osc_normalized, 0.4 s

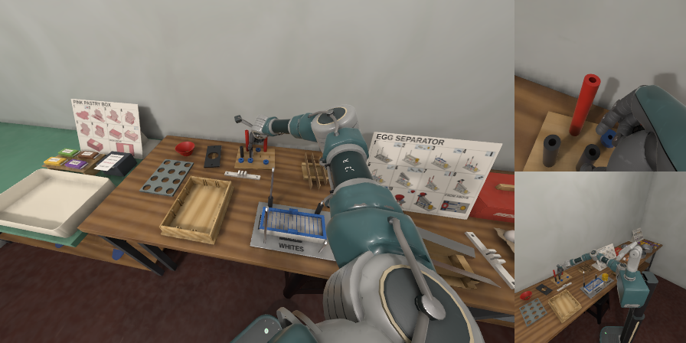R 730 -438 96, 27 20 -94, 66 -75 3, 22, tips 15 21 125, 15 72 126, 6 44 74, -10 40 66, -22 39 60. Base. Head -35 45. Camera 121 -52 624, 58 -40 -71, -57 -82 0

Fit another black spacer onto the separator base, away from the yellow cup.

[0.003, 0.003, -0.126, 0.000, 0.000, 0.000, 0.54, 0.000, 0.000, 0.000, 0.000, 0.000, 0.000, 0.000, 0.000, 0.000, 0.000, 0.000, 0.000, 0.000, 0.000, 0.000, 0.000, 0.000, 0.000, 0.000, 0.000]
